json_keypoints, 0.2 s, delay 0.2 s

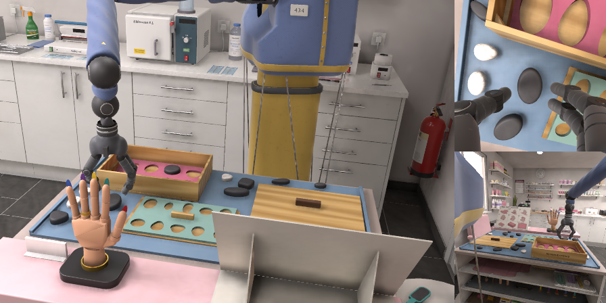R 657 -714 918, 0 1 -100, 4 100 1, 64, tips 0 -44 176, 15 43 178, -15 42 178. Base. Camera 1942 -504 1629, -90 10 -42, 9 99 5
{"arm": {"points": [657.0, -715.4, 1037.9, 655.2, -756.3, 917.5, 658.6, -672.3, 918.3], "thumb": [0.0, -43.9, 176.3], "index": [15.2, 43.4, 177.6], "middle": [-15.2, 42.1, 177.7]}, "base": [0.0, 0.0, 0.000]}

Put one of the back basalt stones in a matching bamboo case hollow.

{"arm": {"points": [663.7, -722.1, 1026.4, 662.6, -764.2, 906.3, 666.0, -679.4, 906.5], "thumb": [0.0, -44.2, 176.3], "index": [15.2, 43.5, 177.6], "middle": [-15.2, 42.4, 177.8]}}
